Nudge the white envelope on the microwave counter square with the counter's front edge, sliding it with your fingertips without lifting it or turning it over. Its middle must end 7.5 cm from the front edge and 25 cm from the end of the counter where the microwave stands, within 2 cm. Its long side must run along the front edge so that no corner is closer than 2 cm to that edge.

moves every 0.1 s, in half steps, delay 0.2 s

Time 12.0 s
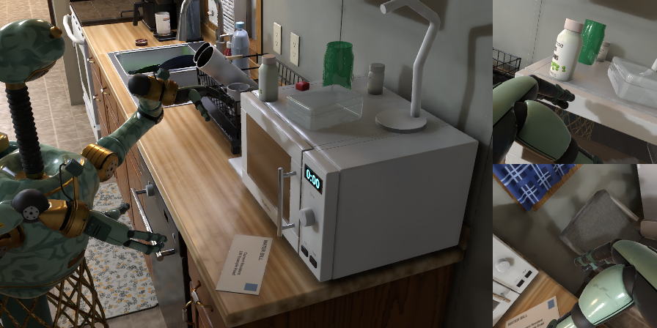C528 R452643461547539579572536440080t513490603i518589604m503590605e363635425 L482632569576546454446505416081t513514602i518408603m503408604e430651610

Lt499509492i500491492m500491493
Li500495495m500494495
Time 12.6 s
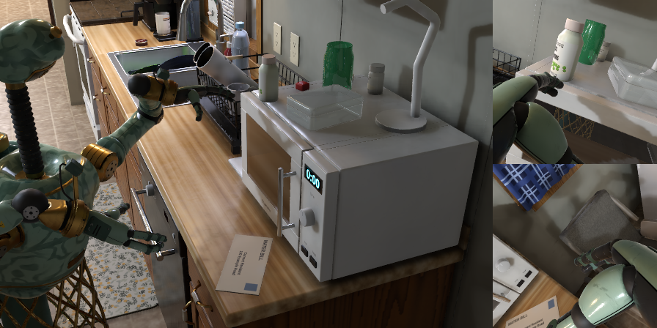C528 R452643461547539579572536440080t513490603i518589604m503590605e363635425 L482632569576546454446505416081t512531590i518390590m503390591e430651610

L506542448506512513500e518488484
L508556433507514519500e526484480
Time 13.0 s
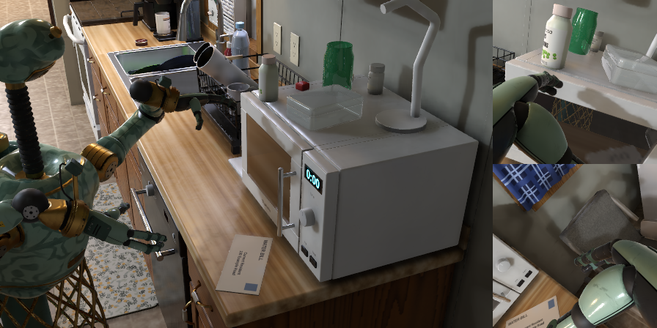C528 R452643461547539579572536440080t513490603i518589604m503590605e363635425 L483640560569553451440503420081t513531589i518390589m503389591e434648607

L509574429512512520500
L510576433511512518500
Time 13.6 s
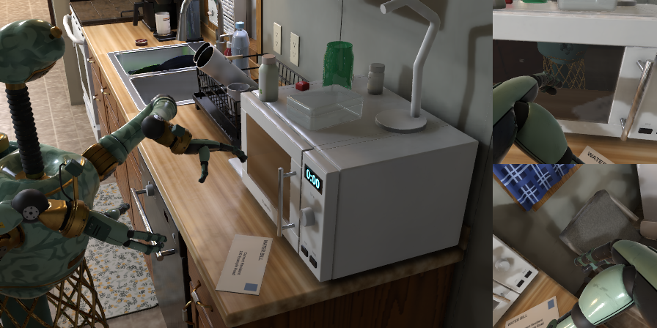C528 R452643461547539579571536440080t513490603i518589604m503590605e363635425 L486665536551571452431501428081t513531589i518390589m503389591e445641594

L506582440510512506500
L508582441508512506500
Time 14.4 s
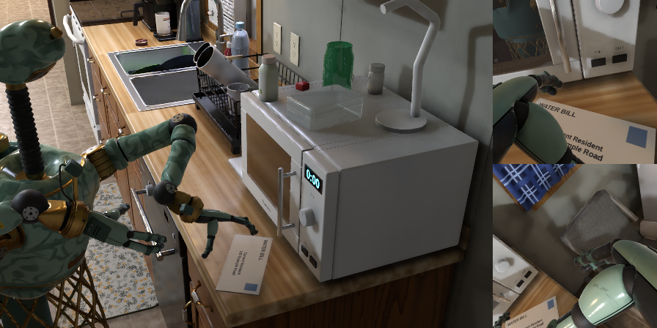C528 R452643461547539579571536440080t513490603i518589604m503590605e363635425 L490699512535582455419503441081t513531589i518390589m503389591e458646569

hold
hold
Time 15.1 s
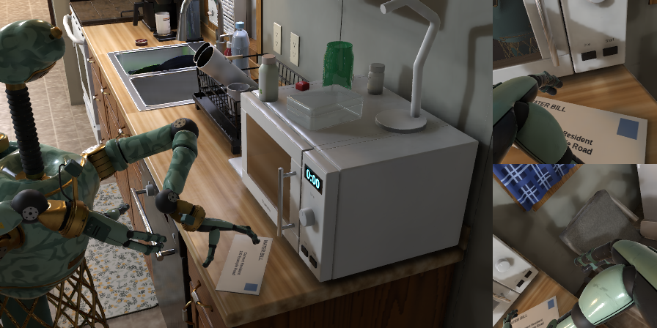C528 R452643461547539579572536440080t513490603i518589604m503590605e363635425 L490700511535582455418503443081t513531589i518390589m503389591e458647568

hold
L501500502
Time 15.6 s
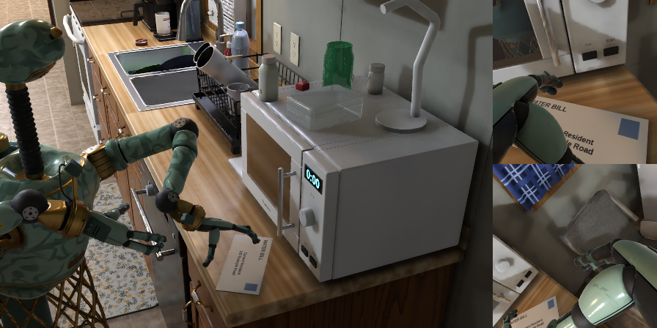C528 R452643461547539579572536440080t513490603i518589604m503590605e363635425 L491701511535582455418503443081t513531589i518390589m503389591e458647569

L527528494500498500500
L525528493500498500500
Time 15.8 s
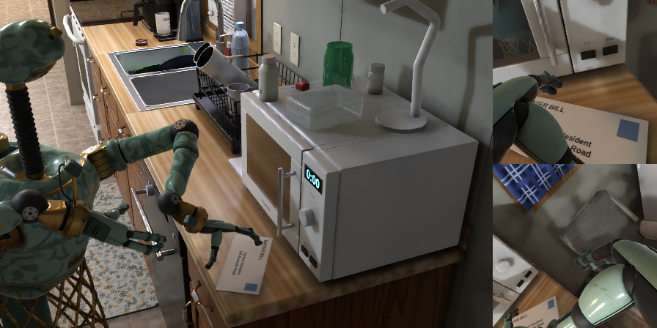C528 R452643461547539579572536440080t513490603i518589604m503590605e363635425 L493703510535582455419503442081t513531589i518390589m503389591e459649567

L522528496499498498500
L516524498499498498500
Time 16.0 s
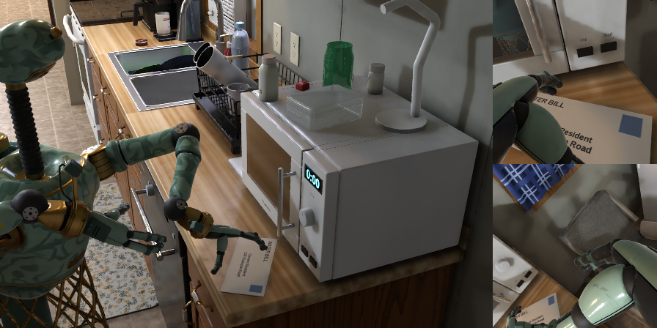C528 R452643461547539579572536440080t513490603i518589604m503590605e363635425 L496706509535582455419503441081t513531589i518390589m503389591e460650565

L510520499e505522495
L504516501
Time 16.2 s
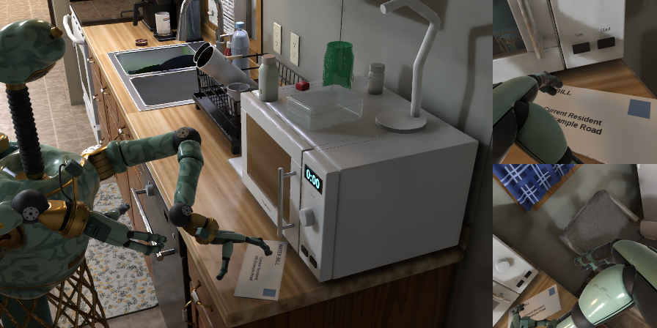C528 R452643461547539579572536440080t513490603i518589604m503590605e363635425 L499709509536582456420503441081t513531589i518390589m503389591e460652564

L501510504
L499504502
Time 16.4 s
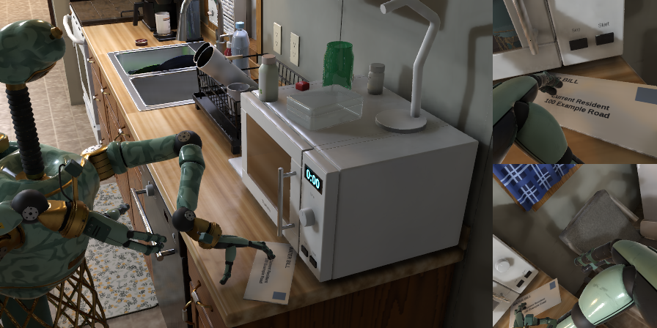C528 R452643461547539579572536440080t513490603i518589604m503590605e363636425 L500712508536582456420503441081t513531589i518390589m503389591e460654564

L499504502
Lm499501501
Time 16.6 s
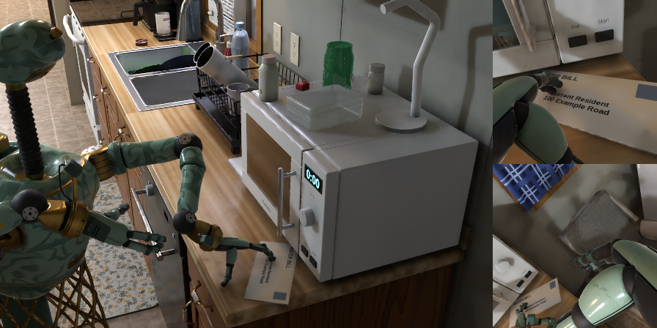C528 R451643461547539579572536440080t513490603i518589604m503590605e363636425 L500712508537582456420504441081t513531589i518390589m504389590e461655563

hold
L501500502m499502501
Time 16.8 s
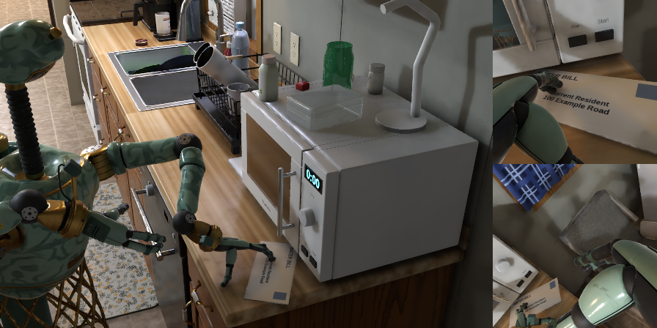C528 R451643461547539579572536440080t513490603i518589604m503590605e363636425 L500712508537582456420504440081t513531589i518390589m504388590e461655563

L502490499
L505480495496500501500m498502501
L517476485496500499500m499500500
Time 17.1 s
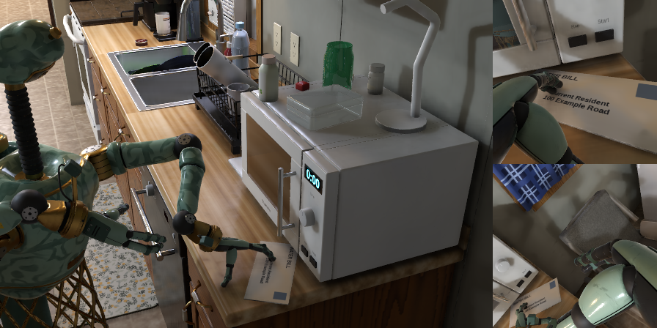C528 R452643461547539579572536440080t513490603i518589604m503590605e363635425 L500712508537582456420504440081t513531589i518390589m504389590e460654563

L527478478495500497500
L538488479495500497500m501499500
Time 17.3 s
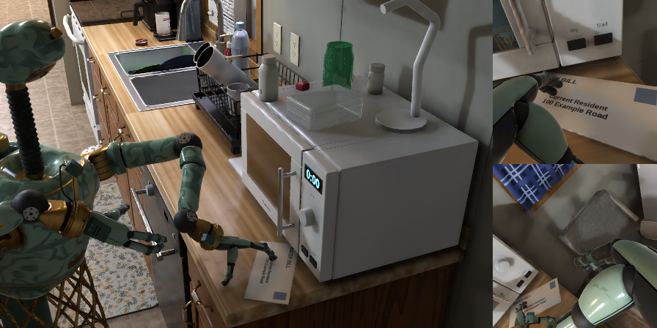C528 R452643461547539579572536440080t513490603i518589604m503590605e363636425 L502710507536582455420503440081t513531589i518390589m503390591e460653562

L545500483495500497500
L542510488495500497500
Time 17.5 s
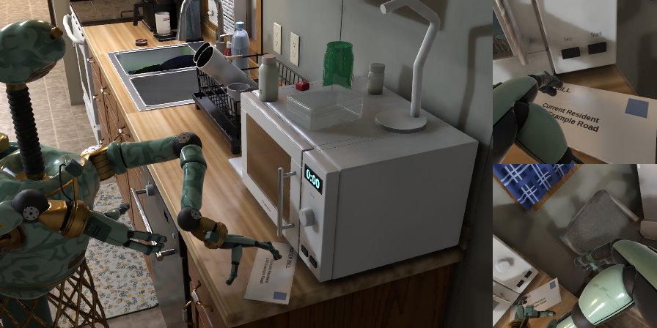C528 R452643461547539579572536440080t513490603i518589604m503590605e363636425 L505707504537580454420503440081t513531589i518390589m503390591e460653560

L536516494
L525518501497500497500
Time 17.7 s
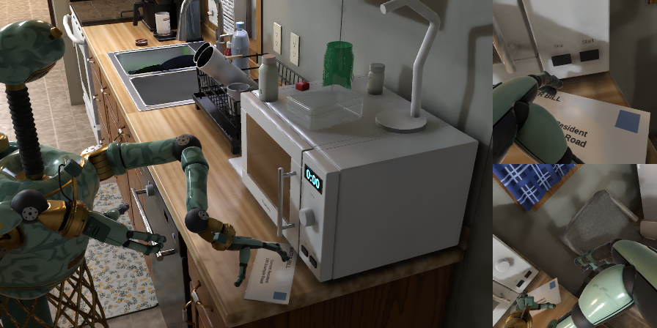C528 R452643461547539579572536440080t513490603i518589604m503590605e363636425 L511708502538580453420502440081t513531589i518390589m504389591e461655558

L515516502
L507514504
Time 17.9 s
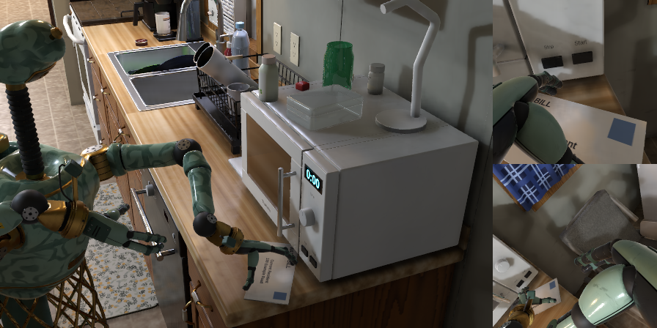C528 R452643461547539579572536440080t513490603i518589604m503590605e363636425 L515710501538579452420502440081t513531589i518390589m504389591e461657557

L503510503
hold
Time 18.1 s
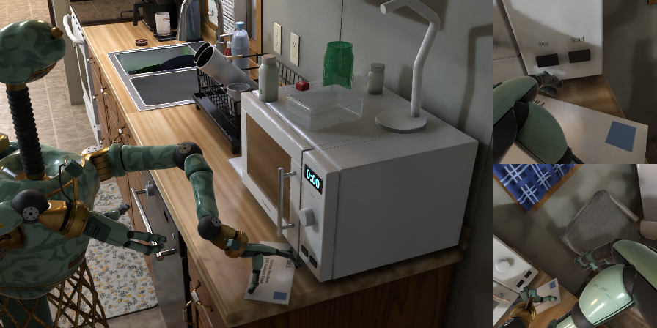C528 R452643461547539579572536440080t513490603i518589604m503590605e363636425 L516712501539578451420502440081t513531589i518390589m504389591e461658556

hold
Lt500500499
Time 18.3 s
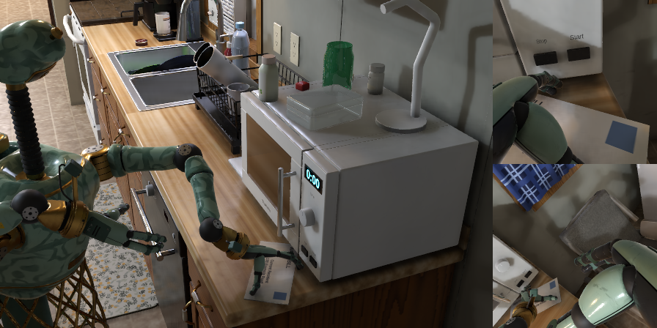C528 R451643461547539579572536440080t513490603i518589604m503590605e363636425 L516712501539578451420503440081t513531589i518390589m504389590e461658556

Lm499501500
L499502504
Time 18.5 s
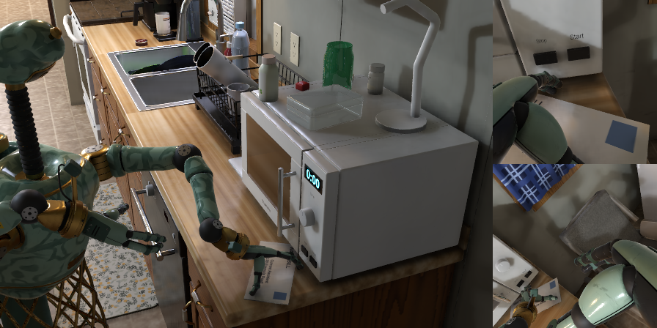C528 R452643461547539579572536440080t513490603i518589604m503590605e363636425 L516712501539578451420503440081t513531588i518390589m504388590e461658556

L491502513500494500500m498502501
L482502524500488500500
L474502534500484500500
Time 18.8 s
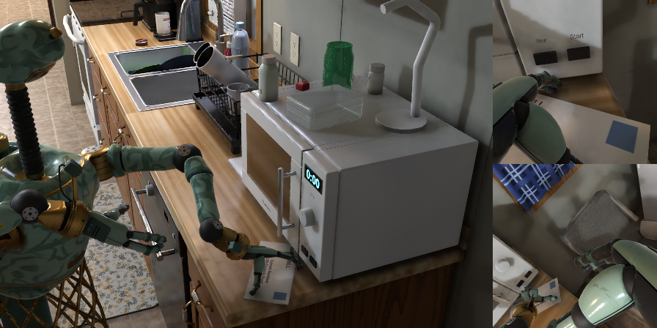C528 R452643461547539579572536440080t513490603i518589604m503590605e363636425 L516713502540578452421503439081t514531588i518390589m505389590e461658556

L466502543500478500500
L463502546500476500500t500500501m497501501
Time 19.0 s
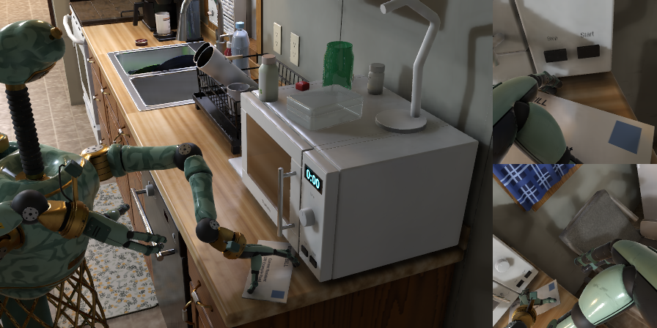C528 R452643461547539579572536440080t513490603i518589604m503590605e363635425 L514713505543578455425503434081t514531588i518390589m505389590e461658558

L464502548500476500500
L463502546500474500500t499500501
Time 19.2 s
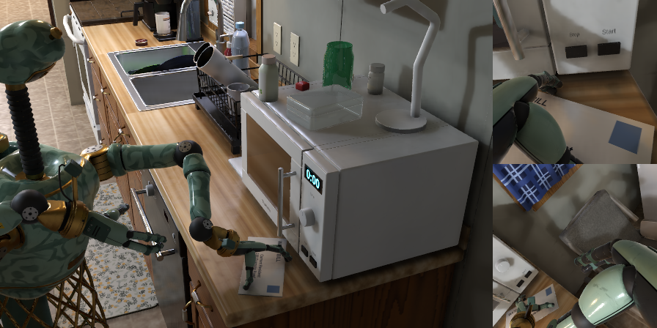C528 R452643461547539579572536440080t513490603i518589604m503590605e363635425 L510712510547578459431504428081t514531588i518390589m504389591e461657560

L463502546499474502500e501508510
L463502544499476502500t498500500
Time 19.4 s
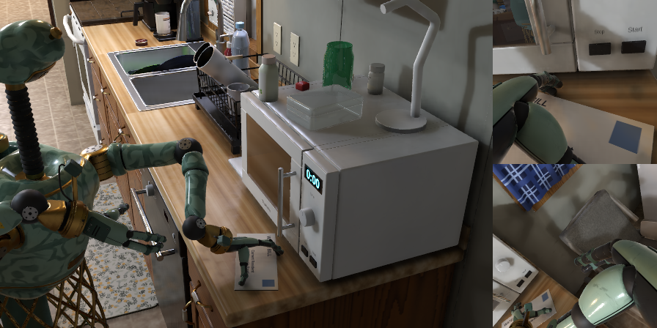C528 R452643461547539579572536440080t513490603i518589604m503590605e363636425 L506712515551578464438504422081t514532589i518390589m504389591e461656561

L461502544500474500500t497499500
L461502544500474500500
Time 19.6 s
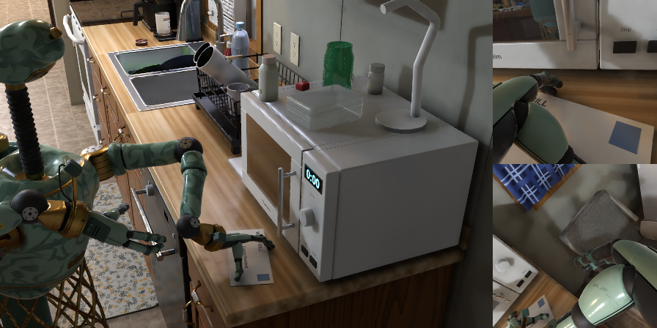C528 R452643461547539579572536440080t513490603i518589604m503590605e363635425 L502712520554578468445503416081t514532589i518390589m504389591e461657563

L462502542501476502500
L465504537501478502500
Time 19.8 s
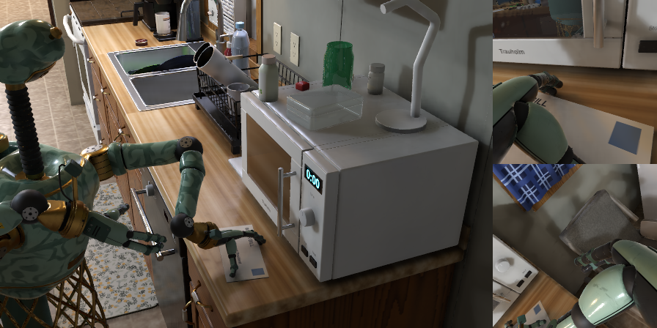C528 R452643461547539579572536440080t513490603i518589604m503590605e363635425 L498712524557578473454504411081t513531589i518390589m503389591e461657564

L471504531500480500500
L477502523500486500500e499492498
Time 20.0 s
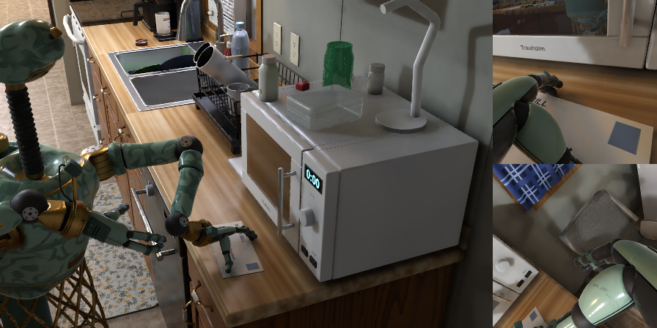C528 R452643461547539579572536440080t513490603i518589604m503590605e363635425 L495712528559578478461504408081t513531589i518390589m503389591e461657565

L484502517499492502500e499490496
L493502510499494502500e500498494
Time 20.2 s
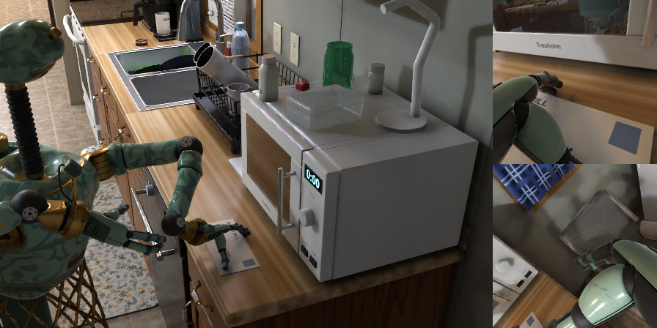C528 R452643461547539579572536440080t513490603i518589604m503590605e363636425 L492712531560578481466504406081t513531589i518390589m503389591e461656564

L498504507500498500500e500500494
Lt499500501e500502494
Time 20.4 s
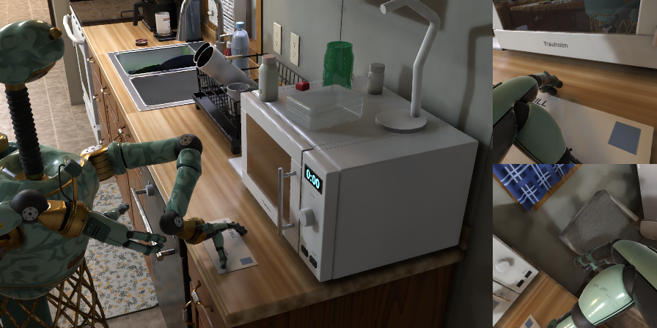C528 R452643461547539579572536440080t513490603i518589604m503590605e363635425 L491712532560578482468503405081t512531589i518390589m504389591e461656564

L499502502
hold
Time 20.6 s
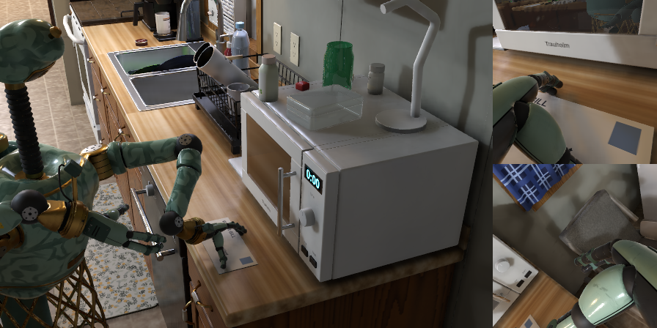C528 R451643461547539579572536440080t513490603i518589604m503590605e363635425 L491712532560578483468504405081t513531589i518390589m504389591e461655564

Lm498501501
L501500502500504500500t497500500
